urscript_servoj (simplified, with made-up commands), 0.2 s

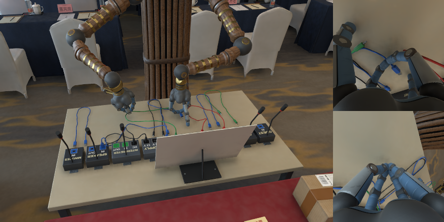R joints 71 66 -106 99 84 -87 -66, 526 -356 60, -29 23 -93, -8 96 27, 0, tips 0 -9 180, 8 0 183, 0 10 181, -10 1 180. L joints 22 60 -103 97 58 -82 1, 557 -49 18, 0 0 -100, -19 98 0, 0, tips 0 6 162, 115 0 177, 0 -8 162, -116 0 177. Torso joints 384. Base. Camera 1771 -372 965, -79 16 -60, 19 98 0
right: servoj([1.2414, 1.1528, -1.8472, 1.7212, 1.4700, -1.5112, -1.1592])
right: rq_move(255)
right: set_thumb([0.000, -0.009, 0.180])
right: set_index([0.008, 0.000, 0.183])
right: set_middle([0.000, 0.010, 0.181])
right: set_ring([-0.010, 0.001, 0.180])
left: servoj([0.3865, 1.0401, -1.7928, 1.6885, 1.0064, -1.4392, 0.0210])
left: rq_move(255)
left: set_thumb([0.000, 0.006, 0.162])
left: set_index([0.115, 0.000, 0.177])
left: set_middle([0.000, -0.008, 0.162])
left: set_ring([-0.116, 0.000, 0.177])
set_torso([0.384])
set_base([0.000, 0.000, 0.0000])

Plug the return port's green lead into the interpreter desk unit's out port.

right: set_thumb([0.000, 0.022, 0.157])
right: set_index([-0.041, 0.000, 0.143])
right: set_middle([0.000, -0.035, 0.143])
right: set_ring([0.033, 0.000, 0.144])
left: servoj([0.3832, 1.0311, -1.7974, 1.6838, 1.0000, -1.4330, 0.0243])
left: set_thumb([0.000, 0.001, 0.154])
left: set_index([0.126, 0.000, 0.171])
left: set_middle([0.000, 0.004, 0.150])
left: set_ring([-0.129, 0.000, 0.169])
